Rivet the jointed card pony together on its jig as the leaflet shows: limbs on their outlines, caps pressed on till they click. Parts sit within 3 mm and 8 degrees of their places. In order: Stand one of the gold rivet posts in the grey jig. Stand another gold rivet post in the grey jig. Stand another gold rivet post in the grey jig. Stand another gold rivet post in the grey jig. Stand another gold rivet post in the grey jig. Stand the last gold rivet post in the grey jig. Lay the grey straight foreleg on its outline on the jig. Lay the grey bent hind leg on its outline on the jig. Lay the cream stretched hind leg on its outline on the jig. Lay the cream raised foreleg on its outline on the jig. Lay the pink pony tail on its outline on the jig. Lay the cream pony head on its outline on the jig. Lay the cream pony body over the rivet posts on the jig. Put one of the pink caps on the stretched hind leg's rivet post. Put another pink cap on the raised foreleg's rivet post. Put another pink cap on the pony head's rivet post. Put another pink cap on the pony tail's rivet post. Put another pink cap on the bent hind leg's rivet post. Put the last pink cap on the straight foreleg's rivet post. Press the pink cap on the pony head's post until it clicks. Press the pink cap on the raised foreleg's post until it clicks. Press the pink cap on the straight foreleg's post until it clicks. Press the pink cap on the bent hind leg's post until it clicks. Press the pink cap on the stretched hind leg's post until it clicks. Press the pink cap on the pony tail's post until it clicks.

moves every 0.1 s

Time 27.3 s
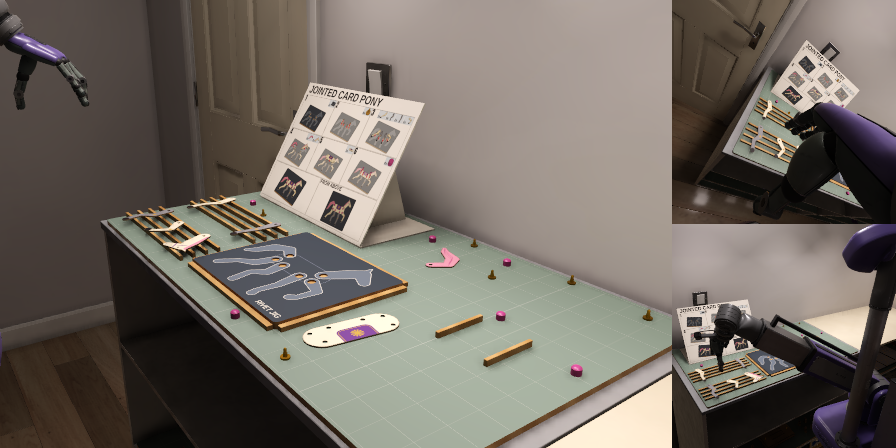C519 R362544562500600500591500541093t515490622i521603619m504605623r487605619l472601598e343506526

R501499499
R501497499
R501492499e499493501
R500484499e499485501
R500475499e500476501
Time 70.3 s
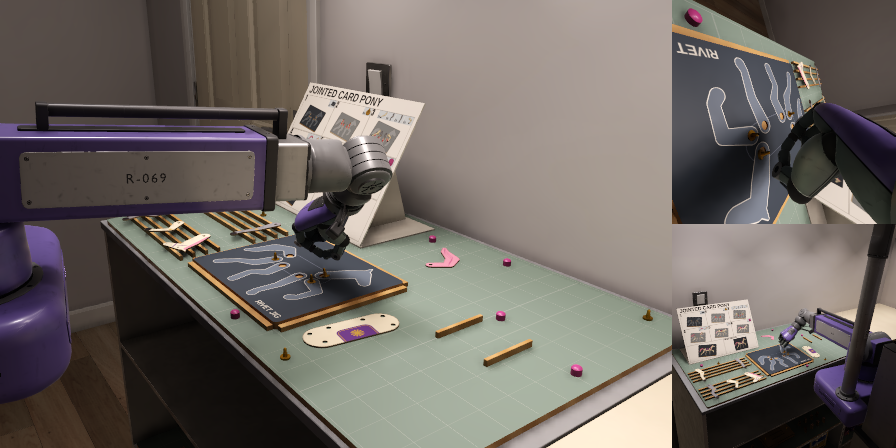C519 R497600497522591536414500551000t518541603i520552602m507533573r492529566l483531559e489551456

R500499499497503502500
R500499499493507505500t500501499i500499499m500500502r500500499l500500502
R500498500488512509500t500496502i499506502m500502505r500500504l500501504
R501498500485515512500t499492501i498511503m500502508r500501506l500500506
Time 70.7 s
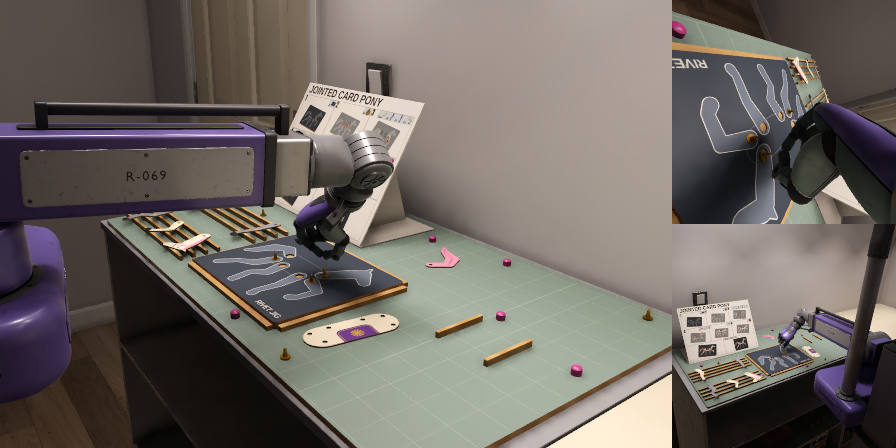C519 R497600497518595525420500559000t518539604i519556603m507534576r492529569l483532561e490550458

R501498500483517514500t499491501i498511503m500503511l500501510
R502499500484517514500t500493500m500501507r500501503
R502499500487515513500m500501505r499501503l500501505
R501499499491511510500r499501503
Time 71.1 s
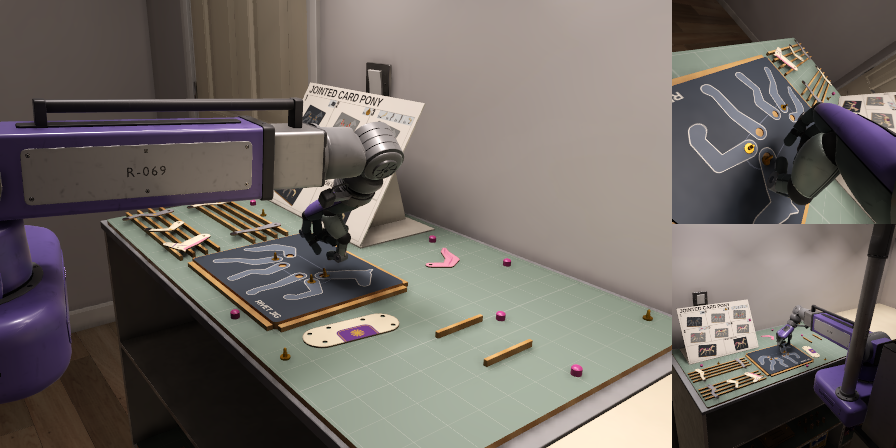C519 R497600496503600503434500575005t518530604i518564605m507536585r492531576l482532569e494548464

R500499499495507506500l500501502
Rr500500502
hold
Rl501500501
hold
R500505499
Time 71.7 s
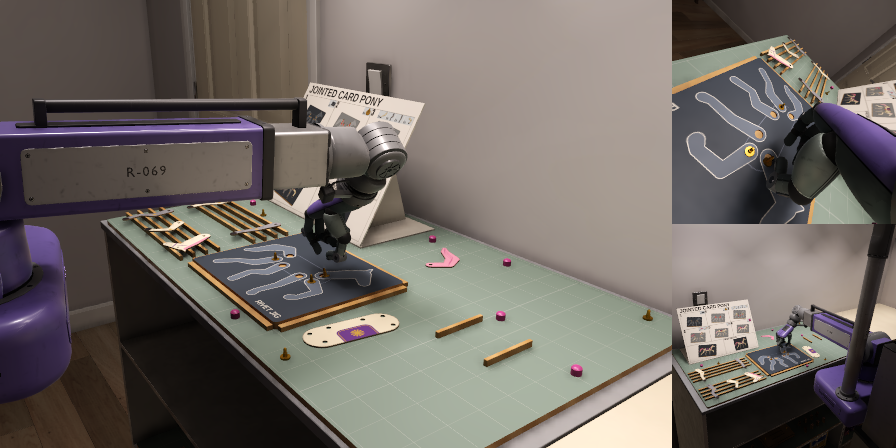C519 R497600496500600500437500578005t518530604i518565605m507536586r491531578l482532571e495548465

R500514498
R500520498
R500518499
R500512499
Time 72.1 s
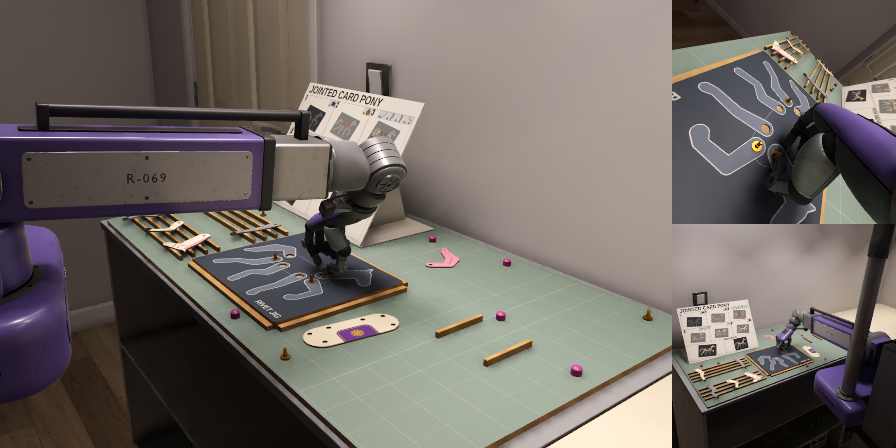C519 R497606496500600500437500577005t518530604i518565605m507536586r491531579l482532571e495553464

R500505499
hold
hold
Rt500503500i501496499
Rt500505500i501495499
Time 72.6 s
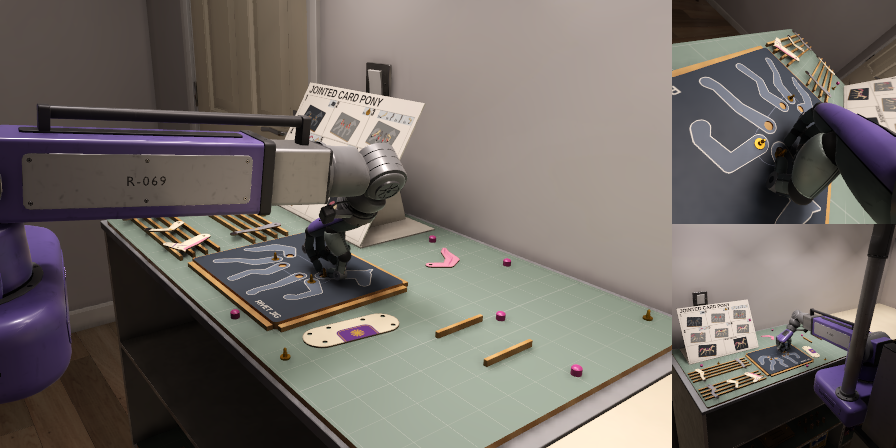C519 R497608496500600500437500577004t518531604i518564605m507536586r491531579l482532571e495554464

Ri501495499
Rt500503500i501495499
Rt500502500i501495499
Rt500502500i501495499
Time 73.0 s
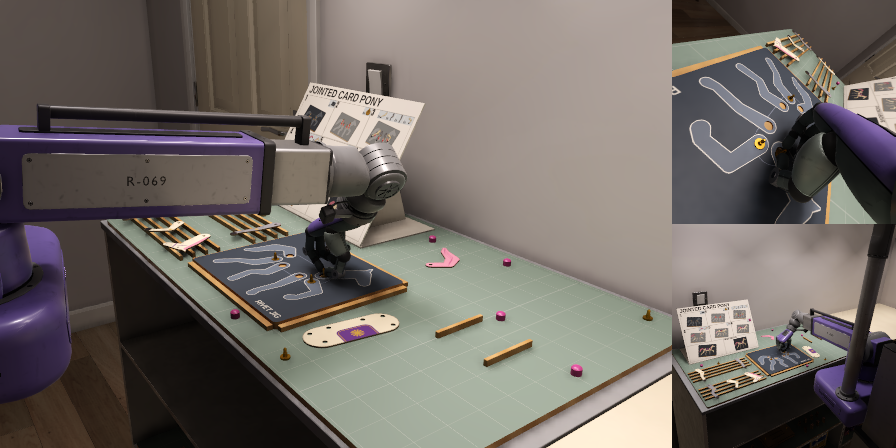C519 R497608496500600500437500577000t518536604i520557604m507536586r491531579l482532571e495554464

Rt500503500i500496499
Rt500501500i500499500
Rt500501498i500498498m500500499r500499498l501500499
Rt500503497i500497497m500498496r500499496l501499496
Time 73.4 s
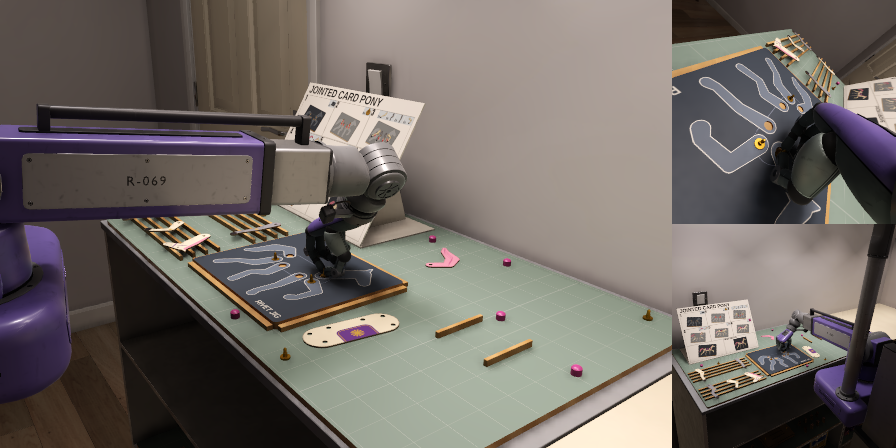C519 R497608496500600500437500577000t518537604i520554603m507536586r491531578l482532570e495554464

Rl502499496
R500497499t500504499i500496499m500498496r500499496l502499496
R500496499m500498496r500499496l501499496
R500494499i501496498m500499496r500499496l501499496
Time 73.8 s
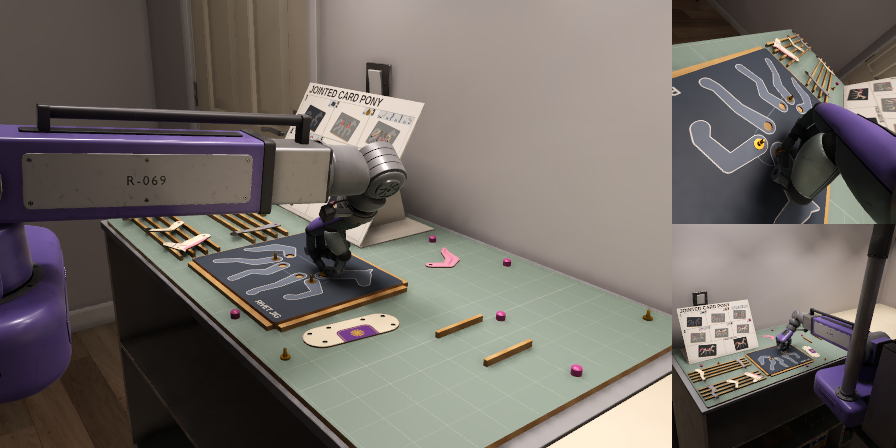C519 R497607496500600500437500577000t517538604i520553603m507534581r492530574l483531565e495554464

R500495499t501503498m500499496r500499496l501500497
Rm500499496r500499496l501500497
Rm500499496r500499496
hold
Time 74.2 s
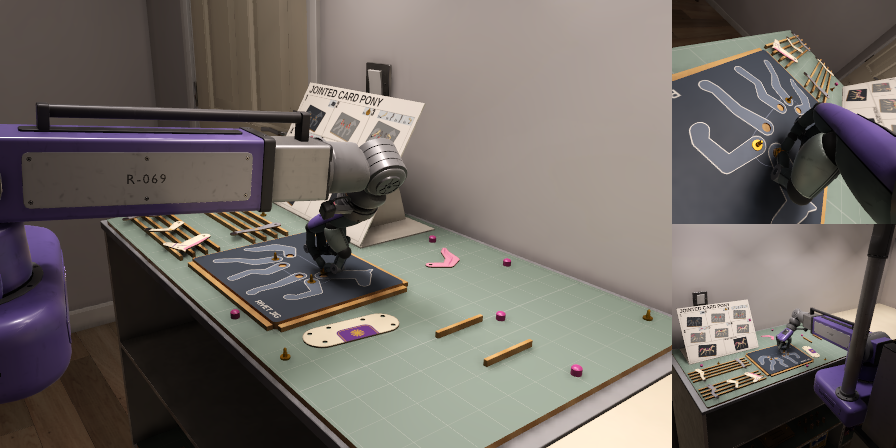C519 R497606496500600500437500577000t518538604i520553602m507532576r492529569l484530560e495553464

Ri500497498m500500497r500500497l500501499
R499499500
R499500500497500498500
R499500501494500496500r500500497
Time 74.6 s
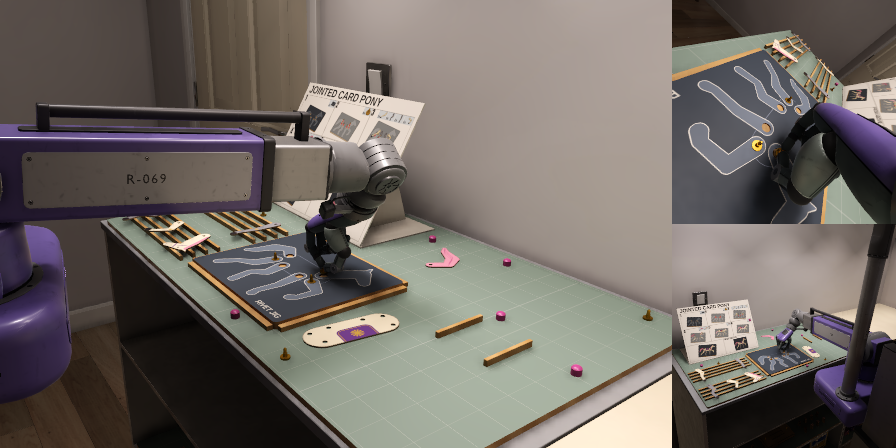C519 R497606496501600499437501577000t518538604i520553602m507532573r492529567l483531559e495553465

R499501501492500494500
R498501501493500495500
R499502500
R499502500498500499500
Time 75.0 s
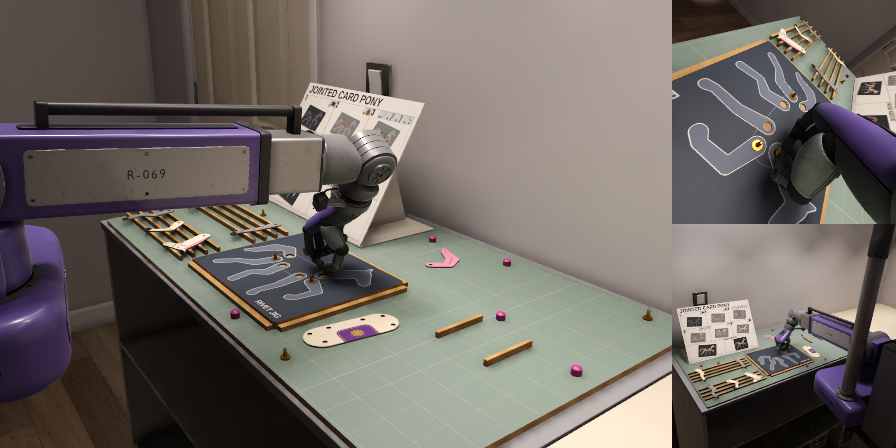C519 R497607496507599491437511577000t518538604i520553602m507532573r492529566l483531558e492551469

R500503499
R499502499
R500502499
R500501499
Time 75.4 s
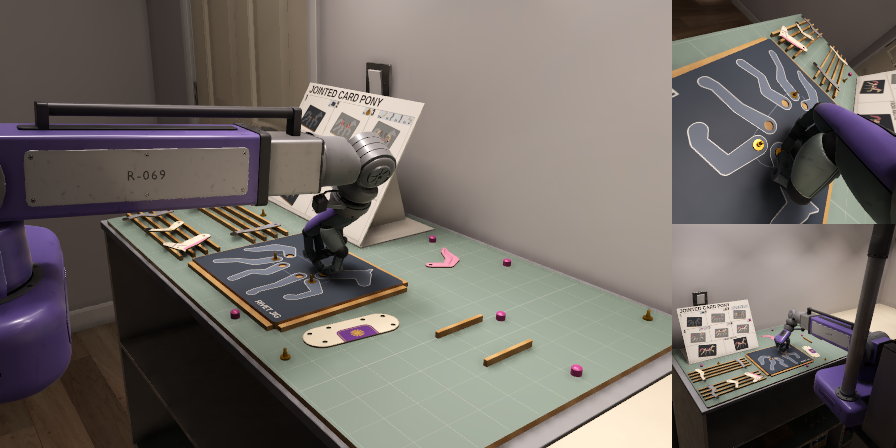C519 R497608496507599490437512577000t518538604i520553602m507532573r492529566l483531558e492552469

hold
hold
Rt500504497i501497499r500501498
hold
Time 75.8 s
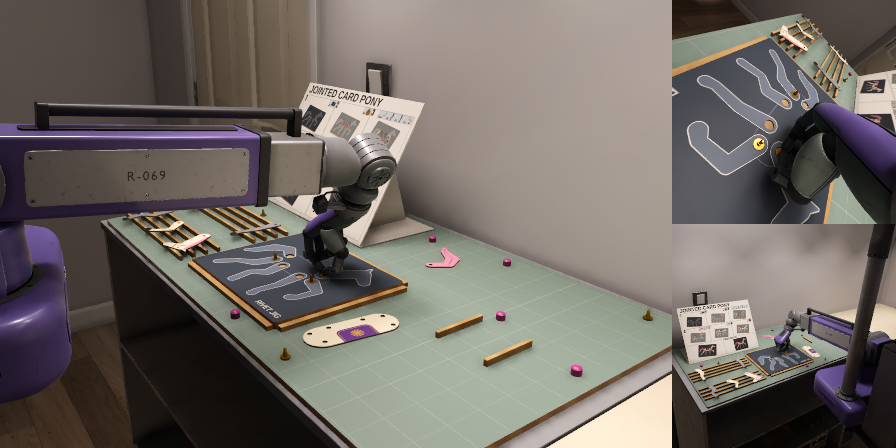C519 R497608496507599490437512577000t518538604i520553603m507532573r492529566l483531558e492552469

hold
Rt500502499i500498499r500500499
Rt500499500i500500499r500499500l500500501
Rl500500501
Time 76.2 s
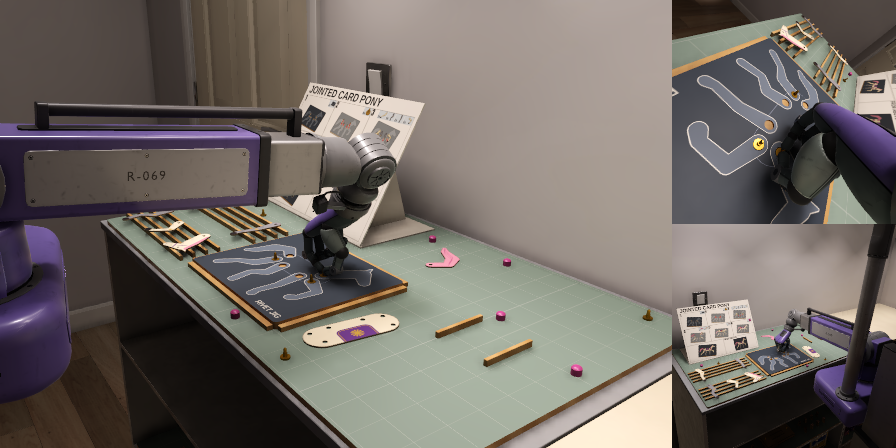C519 R497608496507599490437512577000t518538604i520554603m507532573r492529566l483531559e492552469

Rt500499500i499501500l501500500
Rt500499500l501500500
Rt500498500i499501501
Rt500495500i499505501m500500501r500500501l500500501
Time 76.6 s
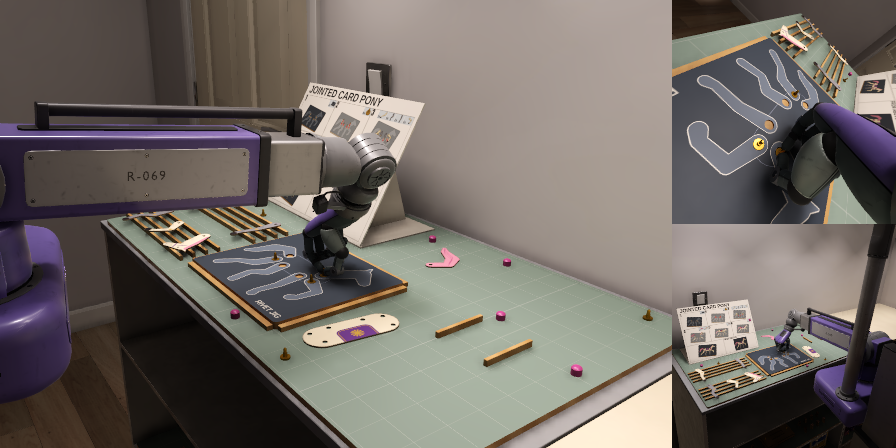C519 R497608496507599490437512577000t518536604i519555603m507532573r493528566l483531558e492552469

Rt500494500i499508502m500501503r499501505l500500506
Rt500497500i499506501m500500507r499501506l499500505
Rm499502509l500499506
R499498499t500502500i500502500r500501503l500500505
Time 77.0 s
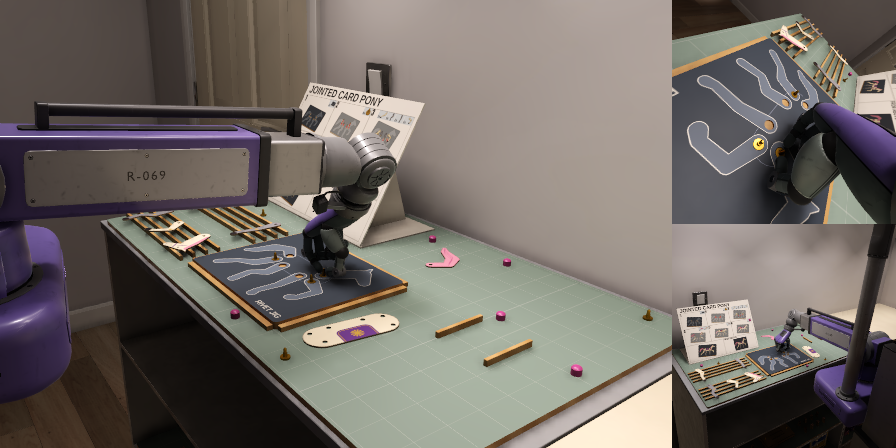C519 R497608496507599490437512577001t518531604i518562604m506533581r492529573l482530565e492552469

R499495499m500503506r500501503l500500504
R499490499m500501503r500501503
R500485499m500501503r500501503l500501502
R507483497501504500500t500498500i499502501m500501502l500501502
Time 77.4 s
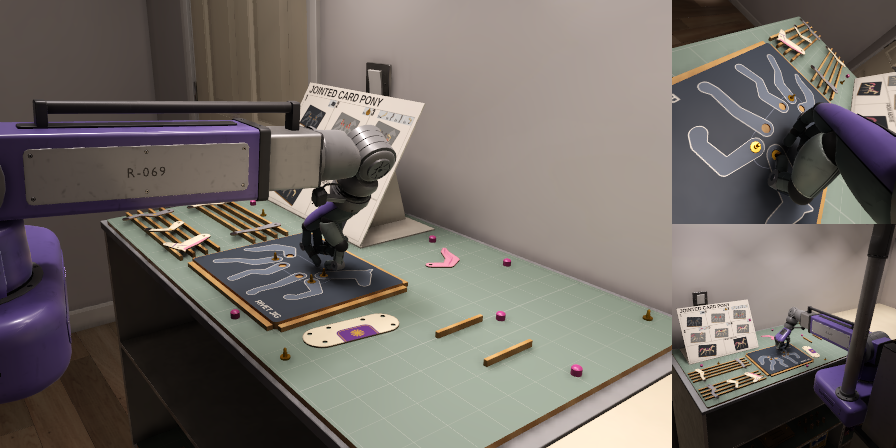C519 R496604496507599490437512577002t518533604i519563605m506535586r492531577l482531568e492550469

R518484494501511500500l500502503
R531487490501519500500i500501500
R543492487501526500500
R550495485501530500500
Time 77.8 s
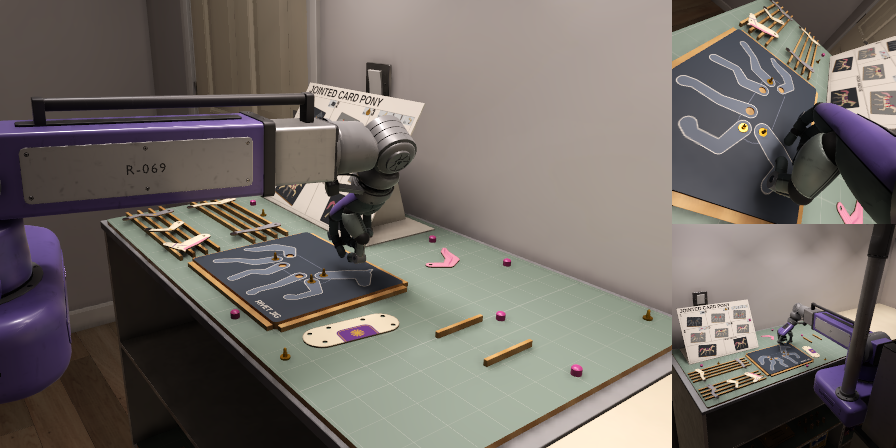C519 R509600493504599490459511591004t518531604i518565605m507536586r492531578l482532570e498546464

R554498483502533500500
R554499483502533500500
R554499483502533500500
R554499483501533499500
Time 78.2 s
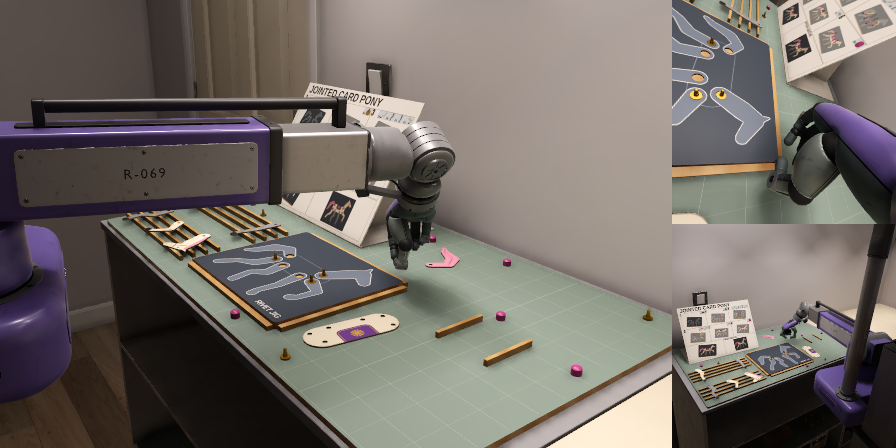C519 R529600487498600491500509600004t518531604i518565605m507536586r492531578l482532570e509546455

R554499483501534498500
R555499483501534498500
R555499483502535498500
R554499483502534498500
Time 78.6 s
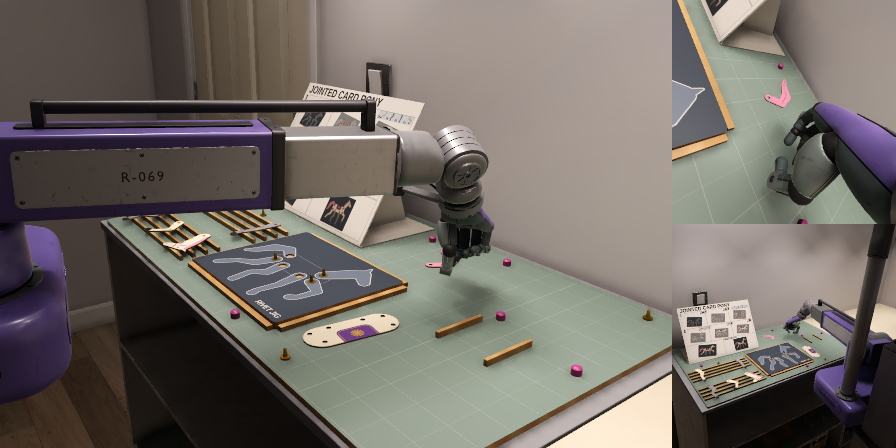C519 R549600481496600494542507590004t518531604i518565605m507536586r492531578l482532570e518547450

R553499483501534498500
R554499483501533498500
R554499483501534498500
R554499483501534497500
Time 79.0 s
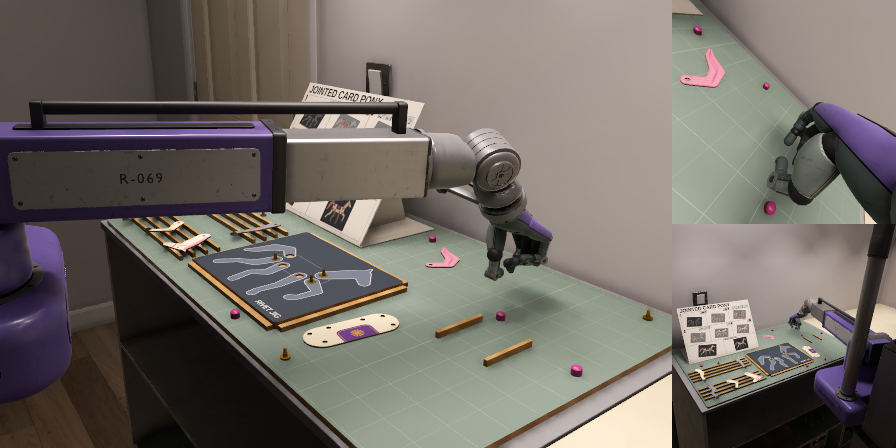C519 R569600475495600498576506564004t518531604i518565605m507536586r492531578l482532570e528547449

R553499483500534497500
R553499484500533497500
R554499484500534497500
R554499484499534497500
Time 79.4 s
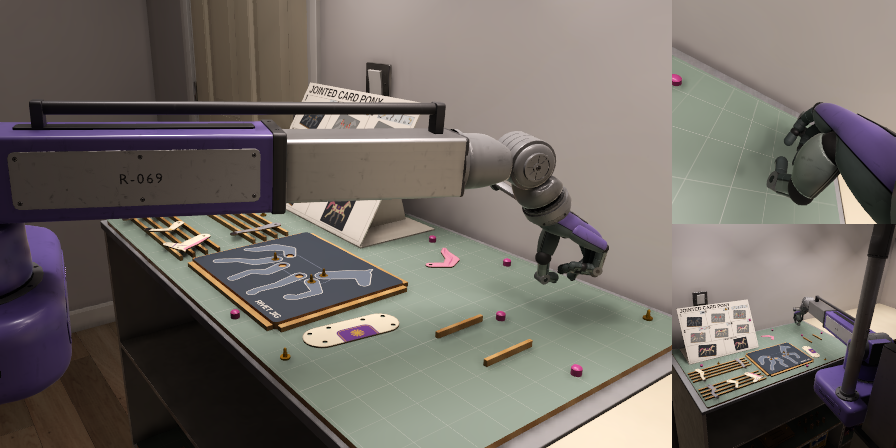C519 R590600470496600500596504526004t518531604i518565605m507536586r492531578l482532570e540548451

R554499484499534497500
R553501484499533497500
R550504484499532497500
R543506486499528498500
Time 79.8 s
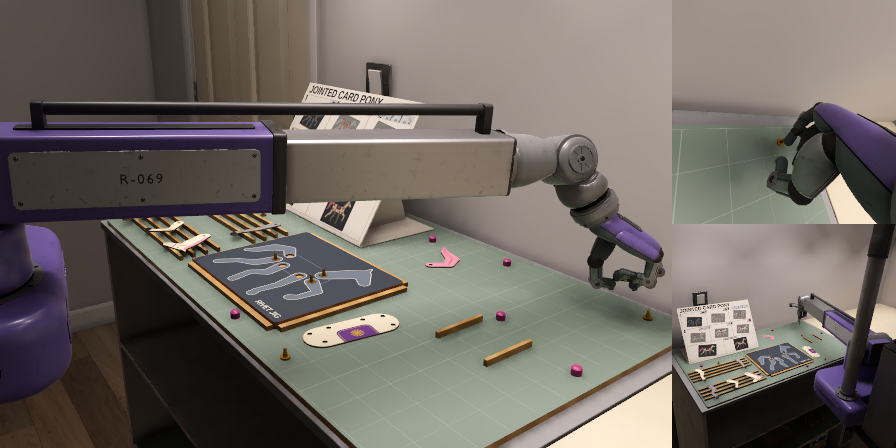C519 R609601464499600501599502485005t518531604i518565605m507536586r492531578l482532570e556549456

R534507490499522498500
R522505493499515499500
R511503496
hold
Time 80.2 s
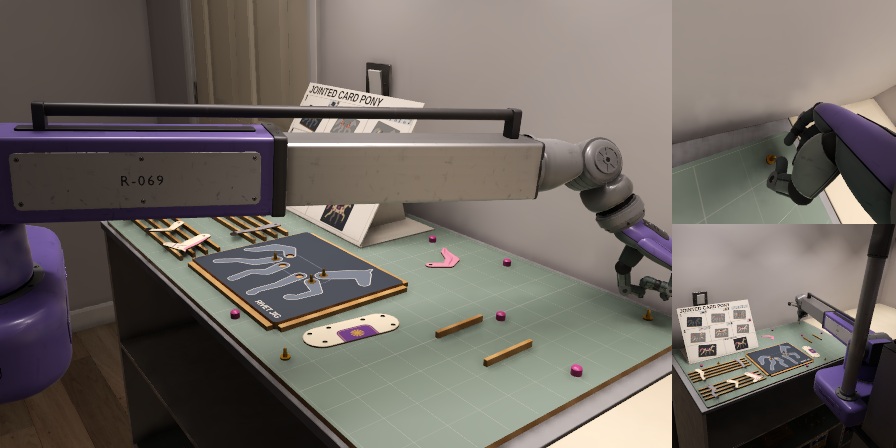C519 R617603462499600500595501468005t518531604i518565605m507536586r492531578l482532570e566551460

hold
R499499500500500499500
hold
hold
hold
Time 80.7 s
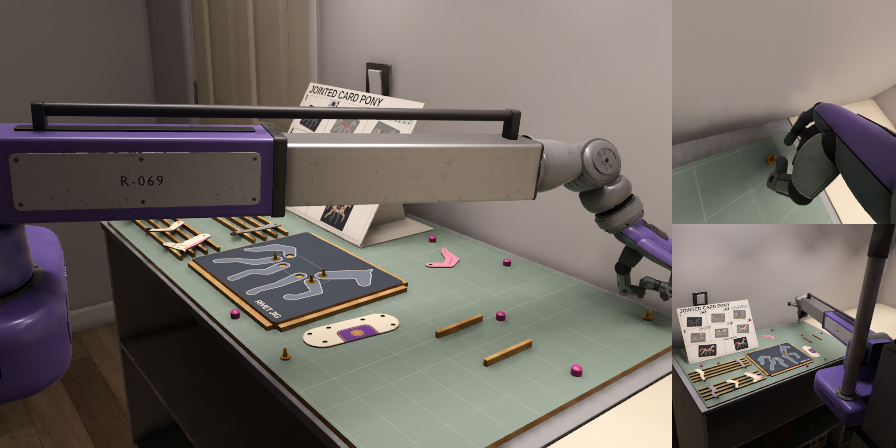C519 R617603462500600500595500468005t518531604i518565605m507536586r492531578l482532570e565551460

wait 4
R498506499
R497513498
R498517498
R499516498
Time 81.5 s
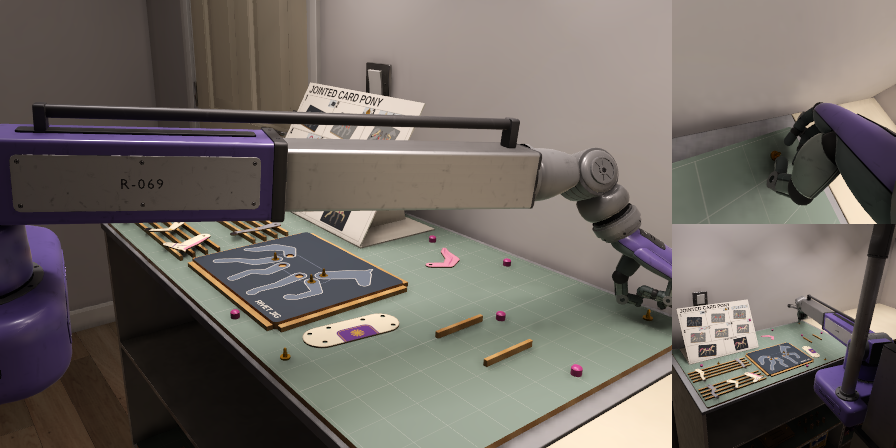C519 R617607462500600500595500468005t518531604i518565605m507536586r492531578l482532570e565555460

R500512499
R499509499
R499505499
hold
